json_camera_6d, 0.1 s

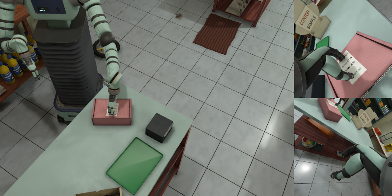R -656 -141 1630, -5 54 84, 49 74 -45, 60, tips 13 3 104, 18 76 105, 4 75 105. L -192 53 1548, 1 40 92, 13 -91 40, 51, tips 12 -7 104, 18 -71 105, 4 -71 105. Base. Camera 2180, 2 -59 -80
{"right": {"position": [-0.656, -0.141, 1.630], "rotation": [0.871, -0.388, 0.302, 0.489, 0.745, -0.454], "gripper": 0.060, "thumb": [0.013, 0.003, 0.104], "index": [0.018, 0.076, 0.105], "middle": [0.004, 0.075, 0.105]}, "left": {"position": [-0.192, 0.053, 1.548], "rotation": [-0.991, -0.115, 0.062, 0.130, -0.908, 0.397], "gripper": 0.051, "thumb": [0.012, -0.007, 0.104], "index": [0.018, -0.071, 0.105], "middle": [0.004, -0.071, 0.105]}, "base": [0.000, 0.000, 0.000]}

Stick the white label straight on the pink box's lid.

{"right": {"position": [-0.656, -0.142, 1.630], "rotation": [0.871, -0.388, 0.303, 0.489, 0.745, -0.454], "gripper": 0.060, "thumb": [0.012, 0.002, 0.104], "index": [0.018, 0.076, 0.105], "middle": [0.004, 0.075, 0.105]}, "left": {"position": [-0.191, 0.042, 1.546], "rotation": [-0.991, -0.114, 0.064, 0.130, -0.909, 0.397], "gripper": 0.052, "thumb": [0.013, -0.007, 0.104], "index": [0.018, -0.072, 0.105], "middle": [0.003, -0.071, 0.105]}, "base": [0.000, 0.000, 0.000]}
